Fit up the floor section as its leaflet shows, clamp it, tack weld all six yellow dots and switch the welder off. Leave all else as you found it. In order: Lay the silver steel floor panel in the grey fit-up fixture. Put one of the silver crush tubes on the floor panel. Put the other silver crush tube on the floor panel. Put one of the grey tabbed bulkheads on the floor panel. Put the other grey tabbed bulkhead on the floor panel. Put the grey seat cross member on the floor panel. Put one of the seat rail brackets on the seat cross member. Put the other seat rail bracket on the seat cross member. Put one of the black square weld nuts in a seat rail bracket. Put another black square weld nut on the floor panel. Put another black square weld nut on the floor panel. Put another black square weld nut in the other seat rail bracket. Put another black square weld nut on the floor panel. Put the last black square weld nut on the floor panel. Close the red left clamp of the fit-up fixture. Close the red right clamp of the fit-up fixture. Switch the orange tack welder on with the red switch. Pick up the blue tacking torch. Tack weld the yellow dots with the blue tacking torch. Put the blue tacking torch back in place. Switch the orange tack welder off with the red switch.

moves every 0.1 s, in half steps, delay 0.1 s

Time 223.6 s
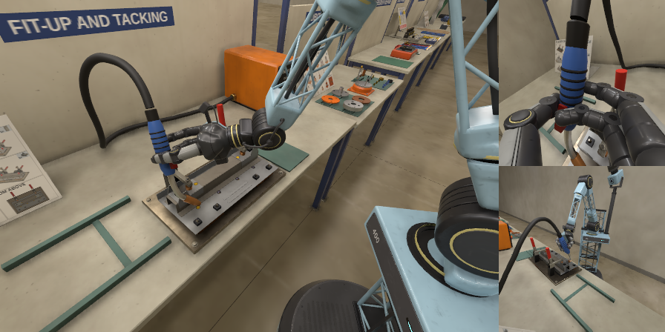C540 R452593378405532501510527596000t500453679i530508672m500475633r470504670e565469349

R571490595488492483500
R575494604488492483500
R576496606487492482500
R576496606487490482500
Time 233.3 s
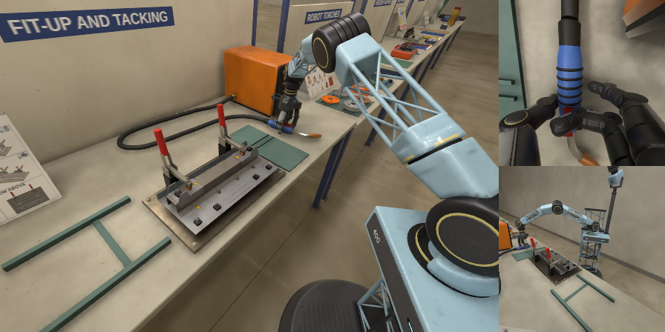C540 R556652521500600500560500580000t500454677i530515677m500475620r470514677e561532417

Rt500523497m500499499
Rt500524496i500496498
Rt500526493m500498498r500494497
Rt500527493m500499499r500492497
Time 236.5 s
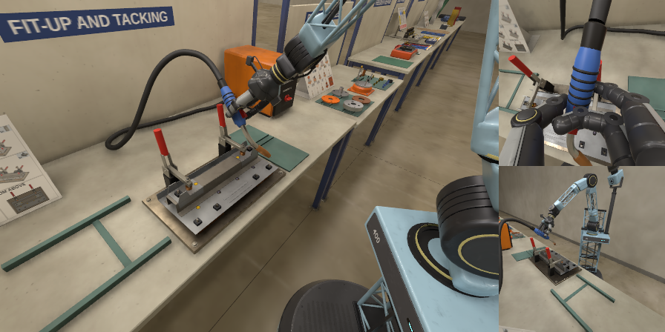C540 R491590429433572520549523584000t500466678i530522678m500476622r470515676e574463338

R434496411507496521500
R437498412507498521500
R435498413507498521500
R435496413507496521500
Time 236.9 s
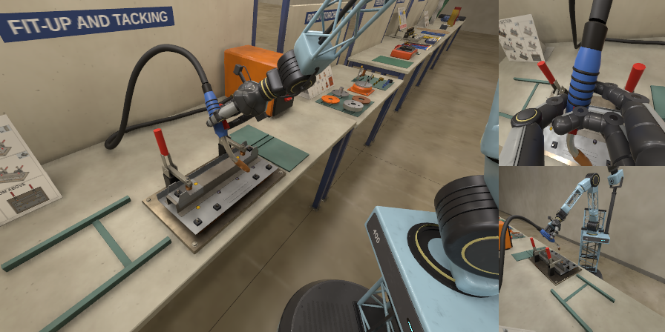C540 R477590411424561523546525585000t500466678i530521678m500476622r470515676e575461333

R436496415507496521500
R435496413509498520500
R435498413509498520500
R435498413510498522500
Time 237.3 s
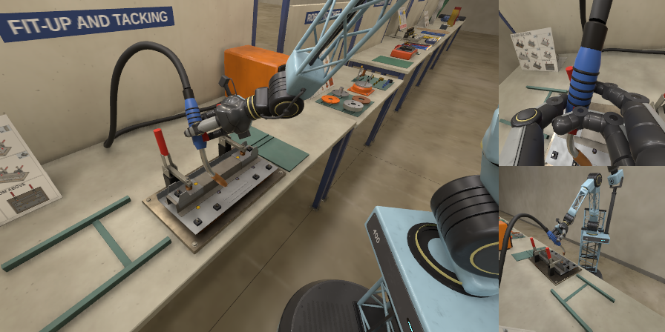C540 R464589394417549526543527586000t500466678i530521678m500476622r470515676e569462327

R439500418507496521500
R452500436506496517500
R471504460505498511500
R484508479503498507500
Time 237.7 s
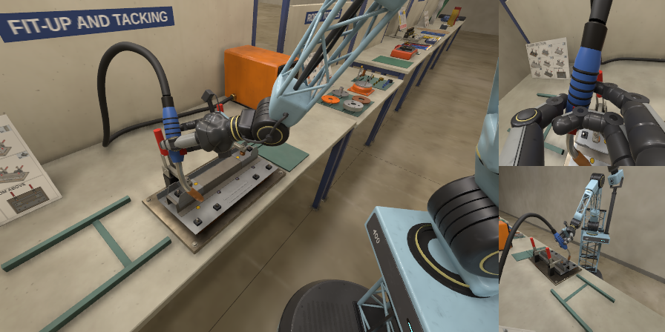C540 R454590381412539528540528587000t500466679i530521678m500476621r470515676e561465322

R487508480503496507500e467514484
R484510479503496507500e457518469
R484510479503496507500e449522455
R489520485e443528455
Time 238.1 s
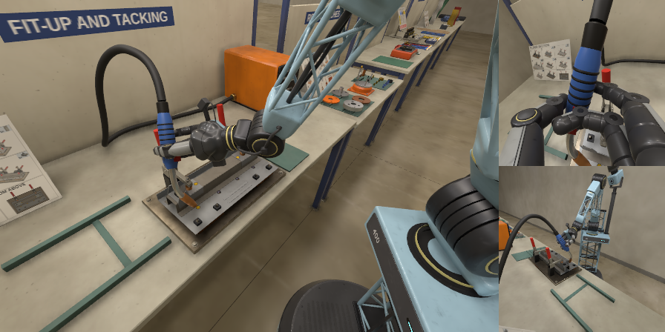C540 R451592377411536527538528588000t500466679i530521678m500476621r470515676e554468316

R495526494e441530461
R499520498503498503500e459522477
Re481510491
hold
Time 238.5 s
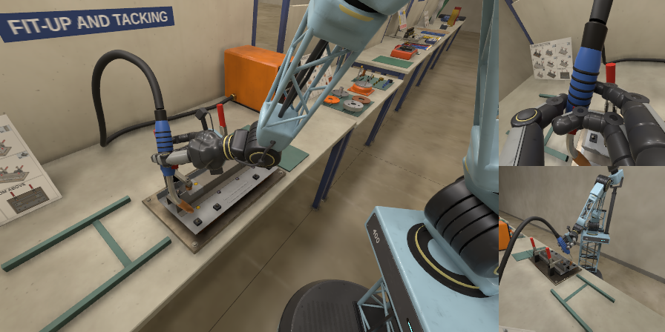C540 R450597376410535528538528588000t500466679i530521678m500476621r470515676e546472310

hold
R499498498
hold
hold
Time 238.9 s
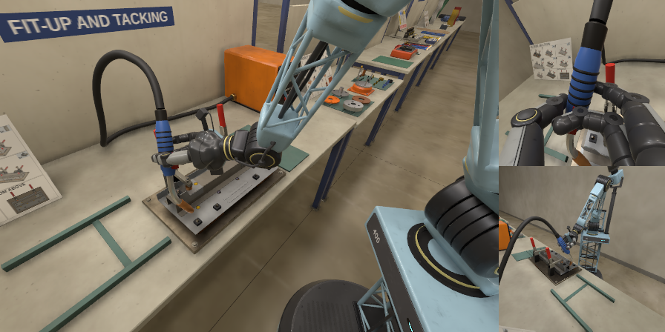C540 R450597376410535528538528588000t500466679i530521678m500476621r470515676e546472310

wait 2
R504496500505498502500e487510475
R506496499510498502500e473520444
R505494496513496501500e465528421
R505496498515498500500e458538411
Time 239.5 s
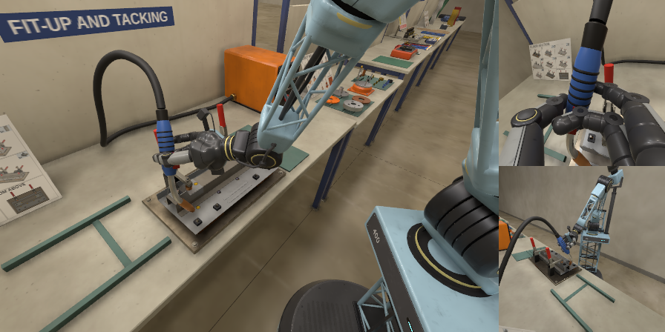C540 R451596376410534529538525589000t500466679i530521678m500476621r470515676e542475301

R509498500516498502500e445554397
R509494496517498503500e444564385
R505490496514498502500e464550415
R501490497508498503500e484524459
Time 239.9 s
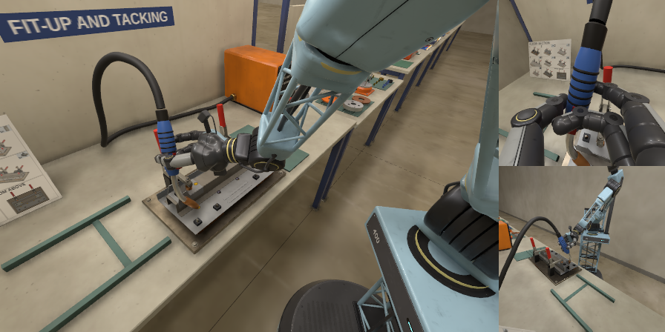C540 R453596375411532532538516591000t500465679i530521678m500476621r470515676e534485282

Re491508491
hold
Rm500498497
Rm500497496
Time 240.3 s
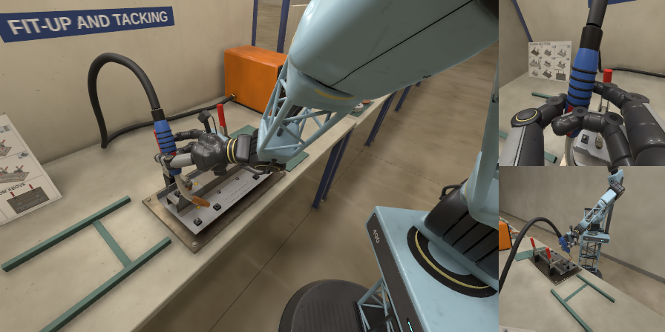C540 R452596375411531532538514591000t500465679i530521677m500476621r470514676e533486280

Ri500485495m500496495
Rm500496497r500493498
Ri500487496m500497499r500494498
Rm500499502
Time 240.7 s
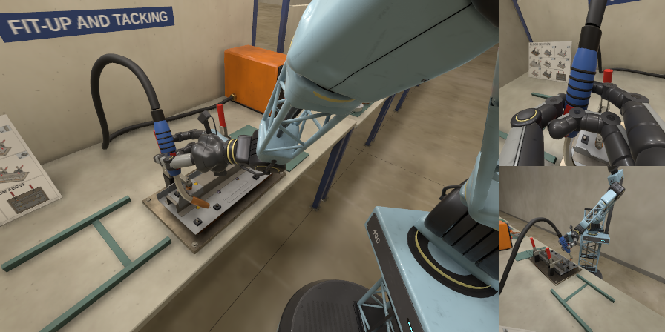C540 R453596375411531533538514591000t500463679i530519677m500473616r470512675e533486280

R498498501499494503500
R494500501498484505500
R487502501494476507500
R484504503491468509500
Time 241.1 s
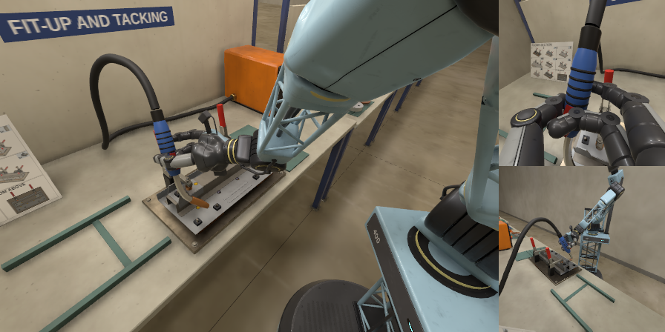C540 R452596375408529527533516593000t500463679i530519677m500472617r470512675e530487285

R484502503491466510500
R485504505491464510500
R484504503491464510500
R486504502489462509500m500503502
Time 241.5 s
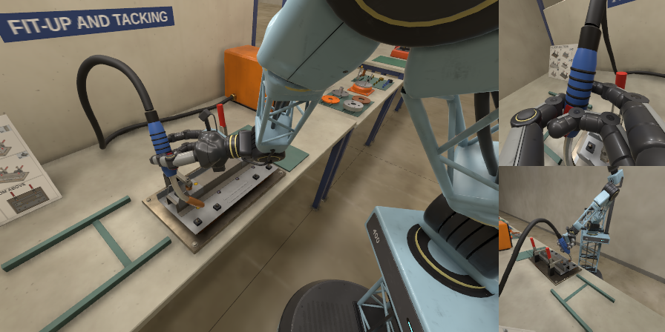C540 R448597375403524506512523597000t500463679i530519677m500472617r470512675e521492299

R488504503489464509500m500505503
R491504504491468509500m500506504
R493502503494476507500m500505504
Rt500519496m500500501
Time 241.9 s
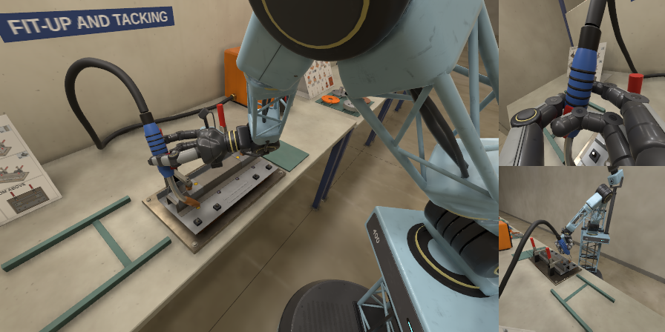C540 R446598376403519485491530595000t500463679i530520677m500477620r470513675e515498312

Rm500497499
R501496497499496503500
hold
hold
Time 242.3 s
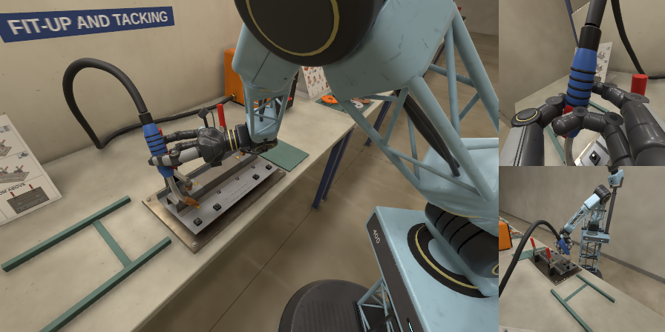C540 R445598376403517482488531594000t500464680i530520677m500476620r470513675e514499313

hold
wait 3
R497496499
hold
hold
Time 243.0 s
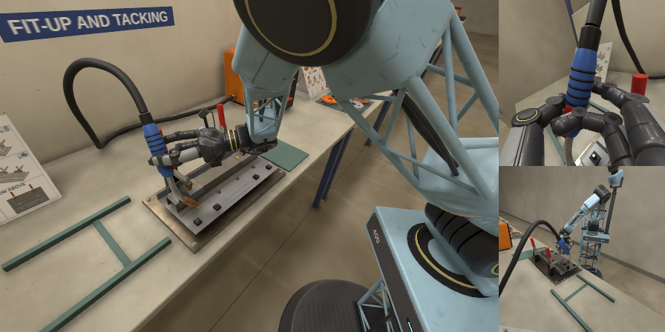C540 R445598376403517482487531594000t500464680i530520677m500475620r470513675e514499313

hold
hold
R500504500
R501508502
R501512502
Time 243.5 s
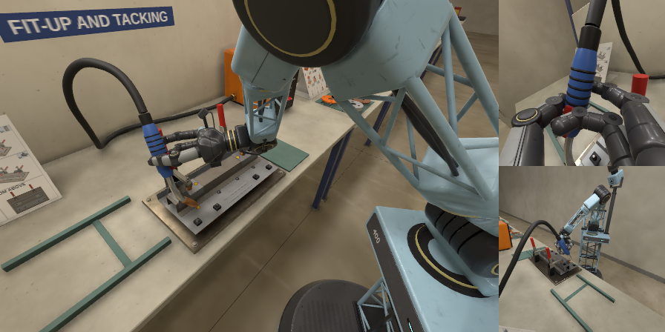C540 R445599376403517482487531594000t500464680i530520677m500475620r470513675e514499313

R499508503e487512501
R501504502
hold
hold
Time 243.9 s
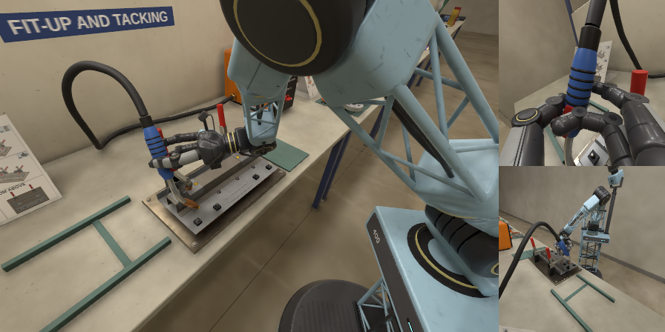C540 R445600376403517482487531594000t500464680i530520677m500475620r470513675e512501313

hold
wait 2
Rm500502508
hold
Rm500503508
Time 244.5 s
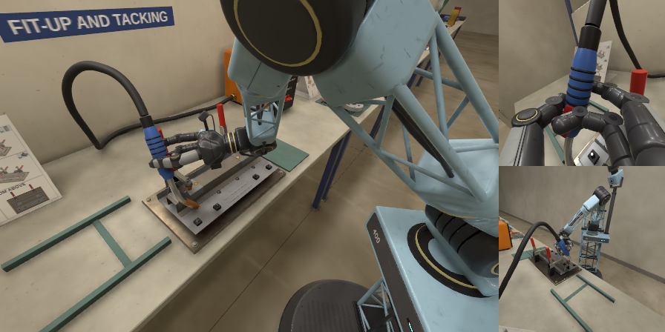C540 R445600376403517482487531594000t500463680i530520677m500476625r470513675e512501313

Rm500504508
Rm500505509
Rm500504508
hold
